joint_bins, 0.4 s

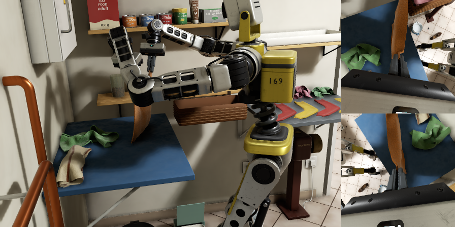R joints 87 34 -62 77 103 -97 -54, 514 -122 285, -3 45 -89, 98 18 6, 4. L joints 79 26 -49 85 90 -102 -36, 495 77 285, 2 -44 -90, -100 3 -4, 3. Torso joints 441. Base. Camera -183 1299 588, 37 -87 -31, -92 -38 -5

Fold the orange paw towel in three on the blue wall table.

134 131 135 149 138 133 183 0 143 145 123 125 156 132 133 12 128 128 128 128
